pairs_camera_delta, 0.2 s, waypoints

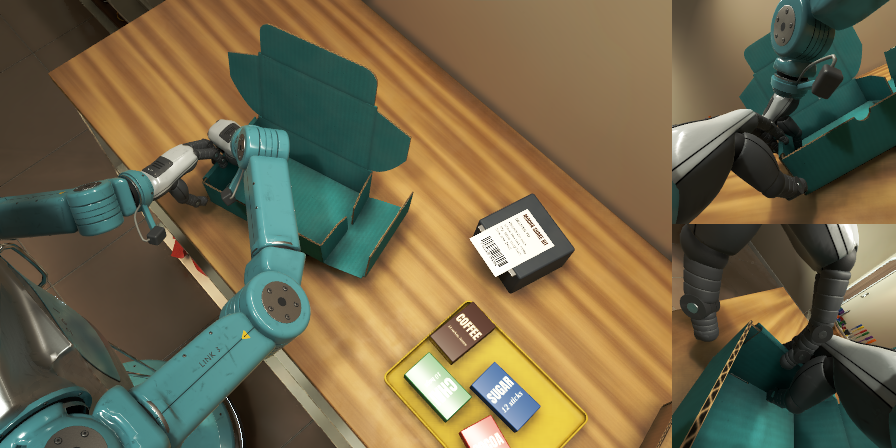R -182 -121 1221, 6 28 96, -68 -69 24, 7, tips 16 29 124, 21 48 124, 3 53 125. L -217 -74 1149, 42 20 89, -41 91 -1, 56, tips 15 -11 125, 22 -82 125, 2 -82 127. Base. Camera 1858, -2 -43 -90

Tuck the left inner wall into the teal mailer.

R: position x=-1 y=+1 z=+3 rotation rx=+0.1 ry=+0.0 rz=+0.3 grip=-7 thumb thumb_x=+4 thumb_y=+17 thumb_z=-5 index index_x=-1 index_y=-4 index_z=-1 middle middle_x=+1 middle_y=-6 middle_z=-3 | L: position x=+4 y=+5 z=+2 rotation rx=-0.3 ry=+1.6 rz=+0.3 grip=-3 thumb thumb_x=+0 thumb_y=+0 thumb_z=+0 index index_x=-11 index_y=+2 index_z=-2 middle middle_x=+14 middle_y=+5 middle_z=+0 | base forward=+0 left=+0 turn_left=+0.0
